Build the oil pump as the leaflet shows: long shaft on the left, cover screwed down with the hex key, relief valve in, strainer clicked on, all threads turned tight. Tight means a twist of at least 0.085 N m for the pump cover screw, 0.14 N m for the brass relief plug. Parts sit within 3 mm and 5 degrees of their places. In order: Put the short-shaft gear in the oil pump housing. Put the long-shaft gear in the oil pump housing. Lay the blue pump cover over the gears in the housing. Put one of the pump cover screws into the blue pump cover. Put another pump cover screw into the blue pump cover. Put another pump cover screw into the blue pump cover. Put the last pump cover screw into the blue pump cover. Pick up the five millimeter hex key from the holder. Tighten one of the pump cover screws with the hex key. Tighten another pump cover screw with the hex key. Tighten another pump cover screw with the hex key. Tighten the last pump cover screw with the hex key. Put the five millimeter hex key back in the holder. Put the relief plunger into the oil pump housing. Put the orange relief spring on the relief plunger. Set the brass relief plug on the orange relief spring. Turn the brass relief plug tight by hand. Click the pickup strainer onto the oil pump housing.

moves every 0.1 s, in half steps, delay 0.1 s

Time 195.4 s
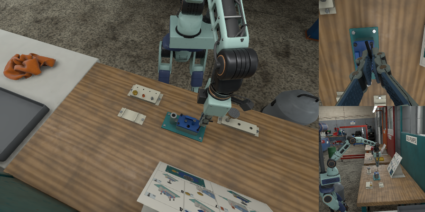C559 R543636312498600499502499400004e537542396

R500500500502390501500e470510497
R500500500502390501500
R500500500501390498500
R500500500501390498500
R500498500500390500500
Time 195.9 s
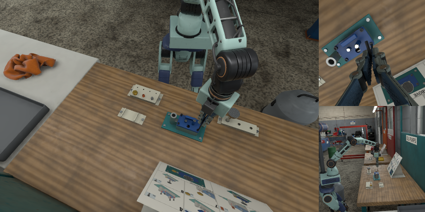C559 R543637312499600500587501451004e530545396

R500498500500390500500
R500500500500390500500e471512498
R500500500500388500500
R500500500500390500500
R500500500498390499500
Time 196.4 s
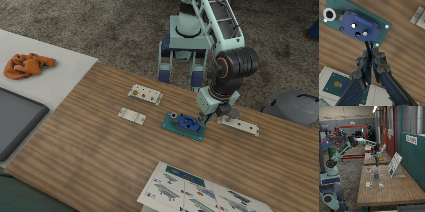C559 R543636312498600500591502542004e525547395

R500500500498388499500
R500500500500388500500e473518494
R500500500500388500500
R498500499500390500500
R500500500500390500500
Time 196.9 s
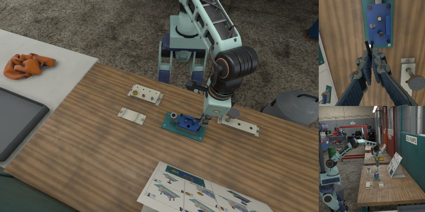C559 R543637312499600500508501600004e518551394

R500500500500390500500
R500500500500388500500e476522495
R500500500498390499500
R500500500498392499500
R500500500499390502500
